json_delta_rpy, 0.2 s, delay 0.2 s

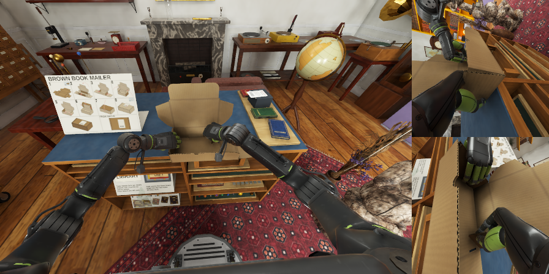R 559 -67 880, 43 -11 -89, 55 82 17, 0, tips 10 39 122, 17 49 125, 6 45 62, -10 43 56, -22 42 51. L 546 127 862, 59 -7 -80, -2 99 -10, 6, tips 14 -39 124, 21 -59 123, 4 -61 123, -12 -61 122, -27 -63 109. Base. Head -4 47. Camera 99 -5 1392, 68 -5 -73, -7 -100 0

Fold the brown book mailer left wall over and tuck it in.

{"left": {"grip": 0.00}}
